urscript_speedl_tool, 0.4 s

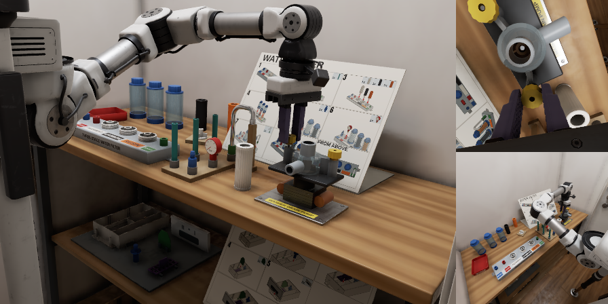R 139 232 851, 0 100 1, -81 0 -59, 25. Base. Camera 365, 1 31 95, 100 -5 0

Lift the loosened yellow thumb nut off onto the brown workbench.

speedl(in_tool([-0.002, 0.003, -0.033, 0.00, 0.00, 0.02]), a=5)
rq_move(224)
set_base([0.000, 0.000, 0.000])
